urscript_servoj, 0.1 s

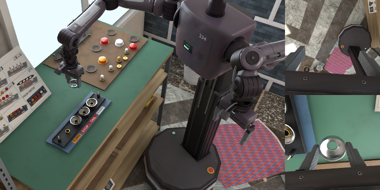R joints 91 53 -109 73 -73 6 86, 537 -392 97, 0 0 -100, 41 -91 0, 54. L joints 14 139 2 120 -77 50 120, 340 382 409, 0 0 -100, 0 -100 0, 110. Torso joints 826. Base. Camera 990 677 1247, -44 -51 -74, -79 61 5
servoj([1.5920, 0.9289, -1.9030, 1.2747, -1.2689, 0.1026, 1.5064]) # right
rq_move(131) # right
servoj([0.2381, 2.4282, 0.0330, 2.0909, -1.3455, 0.8719, 2.1029]) # left
rq_move(0) # left
set_torso([0.826])
set_base([0.000, 0.000, 0.0000])

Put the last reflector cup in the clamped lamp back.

servoj([1.6475, 0.7915, -1.9500, 1.2798, -1.2707, 0.1453, 1.6462]) # right
rq_move(144) # right
servoj([0.2392, 2.4190, 0.0277, 2.0984, -1.3402, 0.8609, 2.1098]) # left
set_torso([0.830])
set_base([0.000, 0.000, 0.0001])
